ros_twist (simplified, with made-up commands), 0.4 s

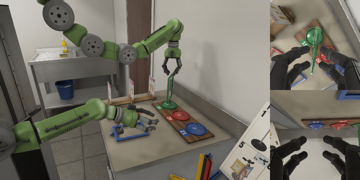R 473 163 120, 79 46 -41, -50 87 0, 33, tips 18 -24 146, 18 25 146, -18 24 147, -18 -25 146. L 543 523 235, 0 0 -100, 99 -11 0, 19, tips 18 17 147, 18 -18 147, -18 -17 146, -18 16 146. Base. Camera 540 -463 541, -20 90 -40, 98 21 -2

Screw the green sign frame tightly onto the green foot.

right_twist: {linear: {x: -0.001, y: -0.001, z: 0.001}, angular: {x: 0.00, y: 0.00, z: 0.00}}
right_gripper: {position: 0.033}
right_thumb: {thumb_x: 0.000, thumb_y: 0.000, thumb_z: 0.000}
right_index: {index_x: 0.000, index_y: 0.000, index_z: 0.000}
right_middle: {middle_x: 0.000, middle_y: 0.000, middle_z: 0.000}
right_ring: {ring_x: 0.000, ring_y: 0.000, ring_z: 0.000}
left_twist: {linear: {x: -0.002, y: -0.001, z: 0.014}, angular: {x: 0.00, y: 0.00, z: 1.96}}
left_gripper: {position: 0.032}
left_thumb: {thumb_x: 0.000, thumb_y: 0.004, thumb_z: 0.000}
left_index: {index_x: 0.000, index_y: 0.000, index_z: 0.000}
left_middle: {middle_x: 0.000, middle_y: -0.003, middle_z: 0.001}
left_ring: {ring_x: 0.000, ring_y: 0.004, ring_z: 0.001}
cmd_vel: {linear: {x: 0.000, y: 0.000}, angular: {z: 0.000}}
